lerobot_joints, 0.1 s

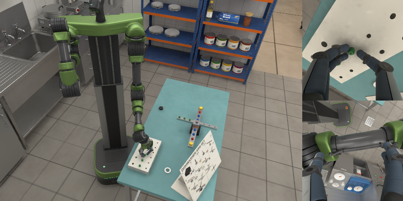R joints -4 81 128 -3 110 2, 253 -203 1659, 0 0 -100, 100 0 0, 126, tips 0 -75 146, 12 74 147, -12 74 147. L joints -5 9 73 -33 -91 -73, 504 234 904, 2 -10 -99, -18 98 -10, 17, tips 0 18 145, 12 -16 146, -12 -17 146. Torso joints 844. Base. Camera 1565 55 2451, -72 14 -68, 16 99 3
{"right_j1.pos": -4.4, "right_j2.pos": 81.2, "right_j3.pos": 128.5, "right_j4.pos": -3.0, "right_j5.pos": 110.4, "right_j6.pos": 2.3, "right_grip.pos": 100, "right_thumb_x.pos": 0.0, "right_thumb_y.pos": -74.9, "right_thumb_z.pos": 145.6, "right_index_x.pos": 11.5, "right_index_y.pos": 73.6, "right_index_z.pos": 146.7, "right_middle_x.pos": -11.5, "right_middle_y.pos": 73.6, "right_middle_z.pos": 146.7, "left_j1.pos": -4.5, "left_j2.pos": 9.1, "left_j3.pos": 72.5, "left_j4.pos": -32.9, "left_j5.pos": -91.0, "left_j6.pos": -72.6, "left_grip.pos": 13, "left_thumb_x.pos": 0.0, "left_thumb_y.pos": 17.5, "left_thumb_z.pos": 145.0, "left_index_x.pos": 11.5, "left_index_y.pos": -15.6, "left_index_z.pos": 146.4, "left_middle_x.pos": -11.5, "left_middle_y.pos": -16.7, "left_middle_z.pos": 146.3, "t1.pos": 844.2, "forward.pos": 0.0, "left.pos": 0.0, "turn_left.pos": 0.0}

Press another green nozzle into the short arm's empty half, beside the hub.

{"right_j1.pos": -4.3, "right_j2.pos": 81.1, "right_j3.pos": 128.4, "right_j4.pos": -3.0, "right_j5.pos": 110.5, "right_j6.pos": 2.3, "right_grip.pos": 100, "right_thumb_x.pos": 0.0, "right_thumb_y.pos": -74.8, "right_thumb_z.pos": 145.6, "right_index_x.pos": 11.5, "right_index_y.pos": 73.6, "right_index_z.pos": 146.8, "right_middle_x.pos": -11.5, "right_middle_y.pos": 73.6, "right_middle_z.pos": 146.8, "left_j1.pos": -4.6, "left_j2.pos": 9.1, "left_j3.pos": 72.2, "left_j4.pos": -32.9, "left_j5.pos": -90.8, "left_j6.pos": -72.4, "left_grip.pos": 7, "left_thumb_x.pos": 0.0, "left_thumb_y.pos": 13.6, "left_thumb_z.pos": 145.0, "left_index_x.pos": 11.5, "left_index_y.pos": -11.2, "left_index_z.pos": 146.4, "left_middle_x.pos": -11.5, "left_middle_y.pos": -12.8, "left_middle_z.pos": 146.3, "t1.pos": 844.0, "forward.pos": 0.1, "left.pos": 0.0, "turn_left.pos": 0.0}
